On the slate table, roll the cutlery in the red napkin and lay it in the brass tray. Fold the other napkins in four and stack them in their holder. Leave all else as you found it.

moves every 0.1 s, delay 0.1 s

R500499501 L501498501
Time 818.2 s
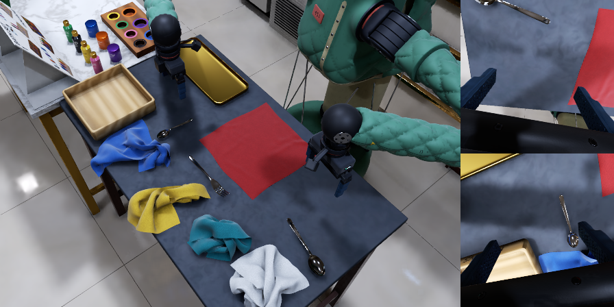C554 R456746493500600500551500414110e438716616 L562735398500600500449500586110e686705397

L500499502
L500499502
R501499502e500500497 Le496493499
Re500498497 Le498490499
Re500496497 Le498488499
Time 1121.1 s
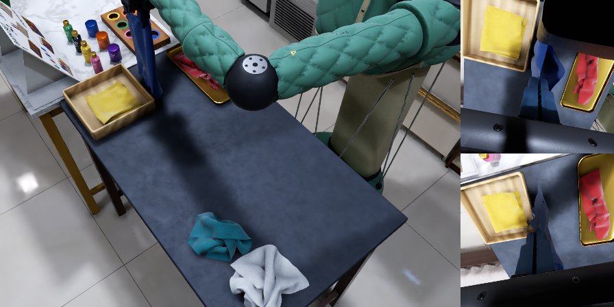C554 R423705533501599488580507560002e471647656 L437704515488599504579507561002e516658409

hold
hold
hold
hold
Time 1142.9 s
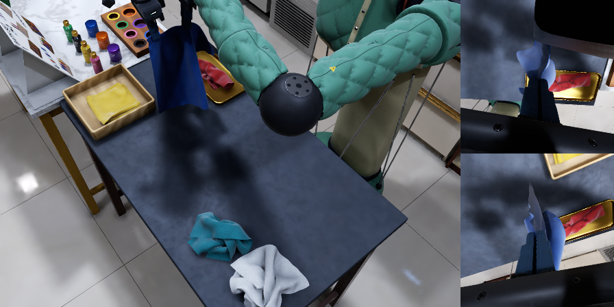C554 R451688481509599506452500588002e447634604 L471688493491599495452500588002e532647384

hold
hold
hold
hold
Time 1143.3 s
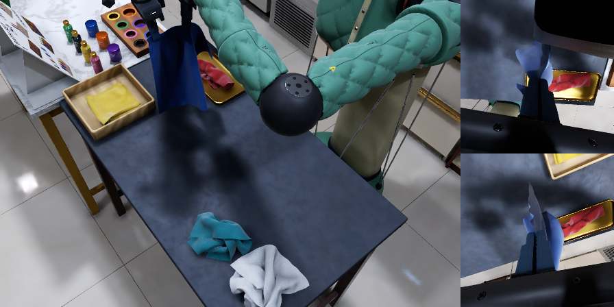C554 R451688481509599506452500588002e447634604 L471688493491599495452500588002e532647384

hold
hold
hold
hold
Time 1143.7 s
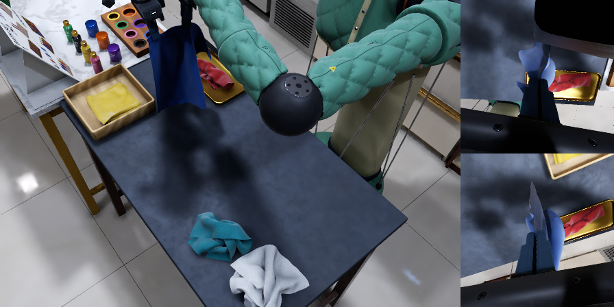C554 R451688481509599506452500588002e447634604 L471688493491599495452500588002e532647384

hold
hold
hold
hold
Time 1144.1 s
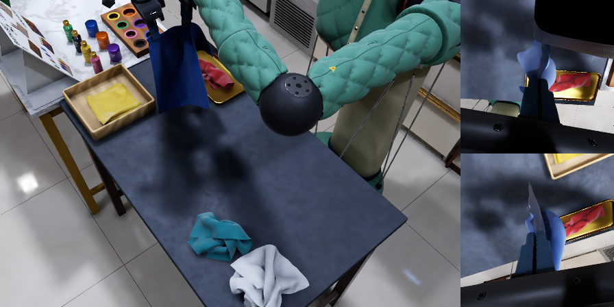C554 R451688481509599506452500588002e447634604 L471688493491599495452500588002e532647384

hold
hold
hold
hold
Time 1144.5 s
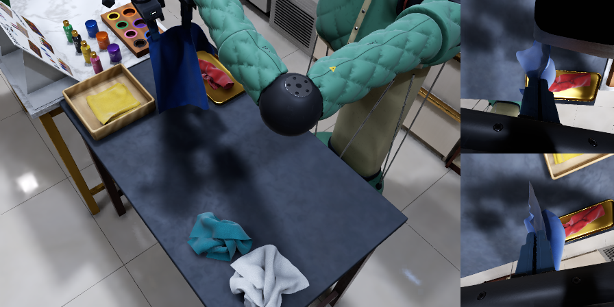C554 R451688481509599506452500588002e447634604 L471688493491599495452500588002e532647384

hold
hold
hold
hold
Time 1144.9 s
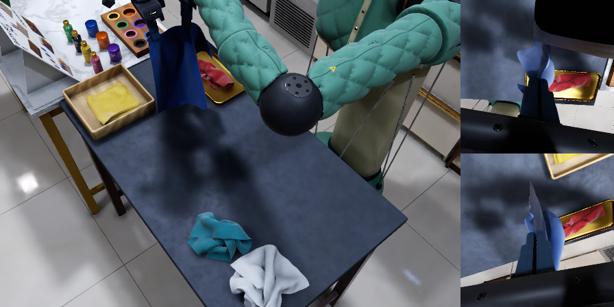C554 R451688481509599506452500588002e447634604 L471688493491599495452500588002e532647384

hold
hold
hold
R502502499500499500500 L502502499500499500500
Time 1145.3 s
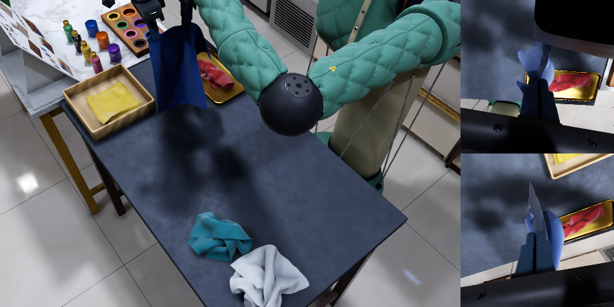C554 R451688481509599506452500588002e447634604 L471688493491599495452500588002e532647384

R504506498500498500500 L503506499500498500500
R507513495500497500500 L505513497500497500500
R509520492500496500500 L508519495500496500500
R513524488500495500500 L511524491501494500500
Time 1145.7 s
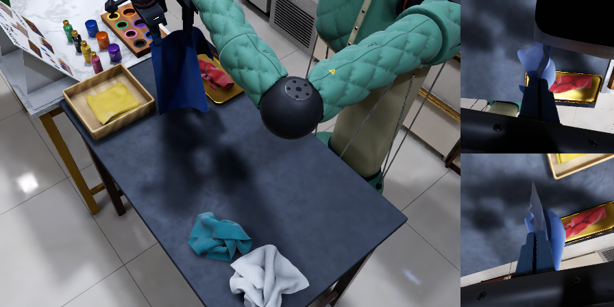C554 R453694480509599506448500586002e446636602 L472694492492599494448501586002e533650383

R518525483500494500500 L514525488500494500500
R523522478500494501500 L520522483500494500500
R525519474500494501500e493508469 L523518478500495501500e519513478
R527517472500496500500e494507465 L526516474500496500500e523511476
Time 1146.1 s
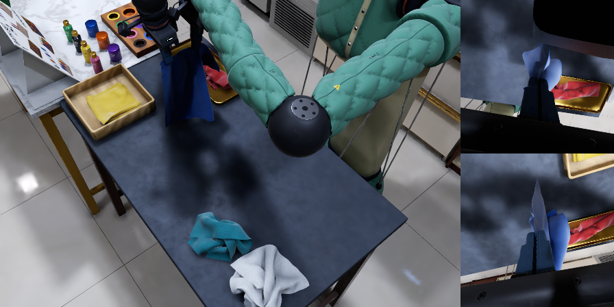C554 R461704471508599507441499581002e444640592 L479704485492599494441500581002e539656375

R528517471500498500500e495507462 L527517473500498500500e526513475
R527518472500499500500 L526520473
R526520472500499501500 L525521473501500501500
R525523473501500501500 L524522473
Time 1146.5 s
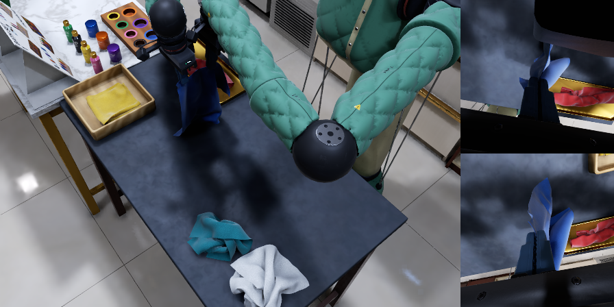C554 R472713459508599507439499580002e442642577 L490713473491599494440499580002e551661364

R525524473502500502500 L525523473502500501500
R525524473502500502500 L525524472502500501500
R525523473502500502500 L526525473502500502500e539517476
R524524473502500501500 L525524473502500502500e542516475
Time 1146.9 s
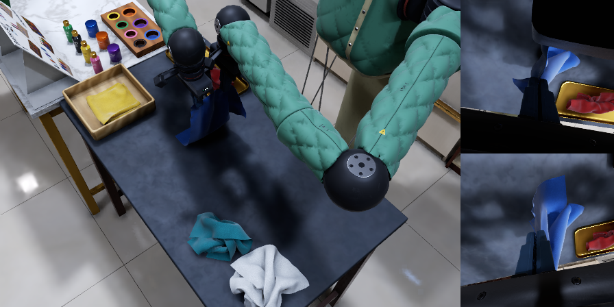C554 R481723448505599511440495580002e442647561 L500723462489599497440496580002e566668354

R524525473502500502500 L524525473503500502500e544516477
R524526474502499502500 L524526473503500501500
R523524473502499502500 L523525474502500502500
R523526474502500502500e510515455 L523527475502500502500
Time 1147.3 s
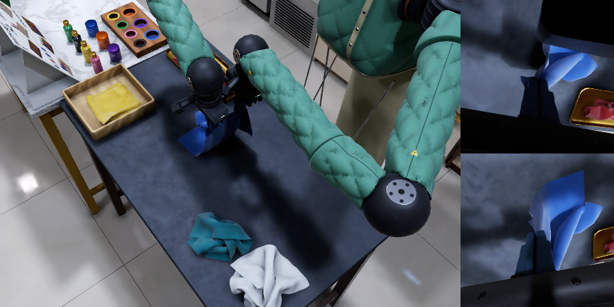C554 R491735436503599514439490579002e445652542 L510735450486599501440491580002e585675344

R522526476502500503500 L522526476503500502500
R521526477502500503500 L521526476503500502500
R520526478503500502500 L520526478503500502500
R518525479503500502500 L518525480503500502500
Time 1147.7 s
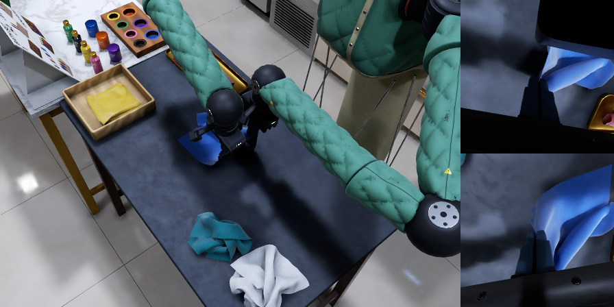C554 R500746425500598519440485578002e449658525 L518746439483598505441486579002e605681338

R518524480502500502500 L517524480502500502500
R517524481502500502500 L517524481502500503500e539506494
R516524483502499503500 L517524482503500503500
R516524483503499503500 L516525483503500502500
